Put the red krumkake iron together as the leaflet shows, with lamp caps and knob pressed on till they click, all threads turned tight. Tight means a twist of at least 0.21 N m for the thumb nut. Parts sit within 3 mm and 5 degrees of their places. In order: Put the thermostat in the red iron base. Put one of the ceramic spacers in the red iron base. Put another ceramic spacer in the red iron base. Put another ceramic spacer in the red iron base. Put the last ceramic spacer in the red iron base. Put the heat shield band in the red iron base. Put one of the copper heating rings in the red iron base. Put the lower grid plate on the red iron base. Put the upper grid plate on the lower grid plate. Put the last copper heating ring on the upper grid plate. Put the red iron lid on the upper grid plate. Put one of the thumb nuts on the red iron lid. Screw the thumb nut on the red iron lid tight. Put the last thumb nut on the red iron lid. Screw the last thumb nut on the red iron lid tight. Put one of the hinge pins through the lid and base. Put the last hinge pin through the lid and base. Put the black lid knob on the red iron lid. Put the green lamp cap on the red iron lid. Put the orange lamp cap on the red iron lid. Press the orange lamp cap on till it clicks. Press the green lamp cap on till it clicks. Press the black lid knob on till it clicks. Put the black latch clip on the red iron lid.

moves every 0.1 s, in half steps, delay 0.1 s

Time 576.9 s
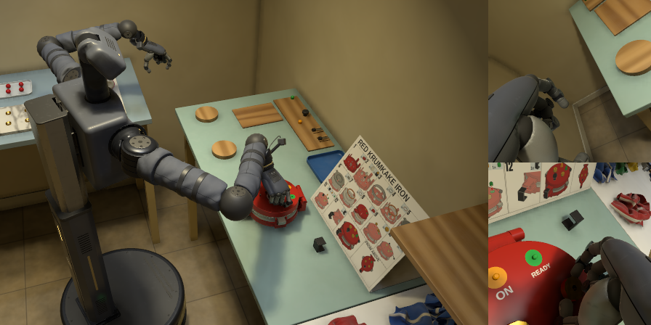C541 R536803548500600500573500431018t516524607i517570608m507544568r490541561l478540555e500745490 L417776714500600500409500458042t515493618i515414620m507457574r490460566l479461559e317743691

R501498498501394498500m500500504r500500502l500500502
R502500501501394498500r500500502
R502500501500396500500
R502500501502398501500m500500501r500500502l501500501
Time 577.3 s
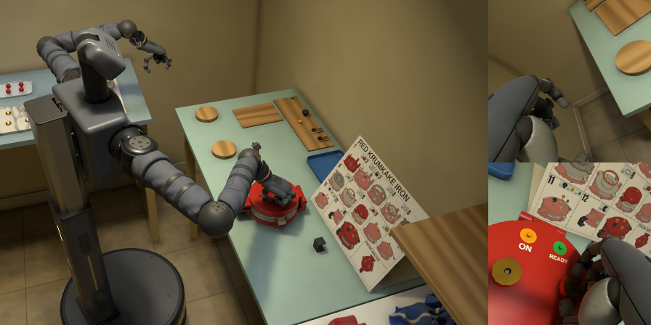C541 R537803548499600499599501512018t516524607i517570608m507544573r490540563l478540558e484742470 L417776714500600500409500458042t515493618i515414620m507457574r490460566l479461559e317743691

R502500501502408501500r500500502
R503500499503418499500r500500502l500500501
R502500501503424499500l500499501
R502498501502426501500r500500501
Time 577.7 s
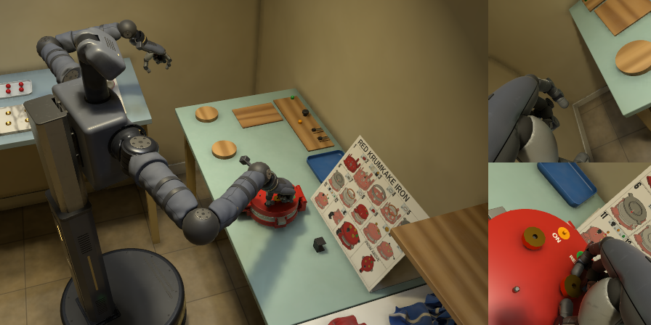C541 R537803548500600499573500569017t516524607i517570608m507544574r490540565l478540559e478741464 L417776714500600500409500458042t515493618i515414620m507457574r490460566l479461559e317743691

R502498501500428500500
R502500501501426498500
R501500503502420501500
R501500503502416501500
